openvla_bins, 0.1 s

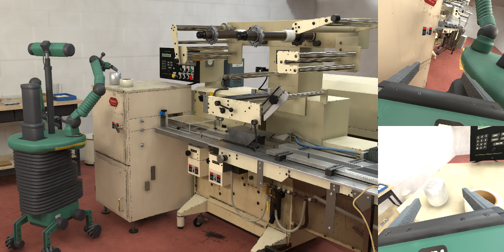R -649 -461 3666, 30 17 94, 95 7 -31, 110. L -1042 -11 3710, 84 34 -42, -49 15 -86, 110. Base. Camera 1622, 0 -98 -20

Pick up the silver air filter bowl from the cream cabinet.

128 130 143 119 126 131 255 128 128 128 128 128 128 255 128 128 128
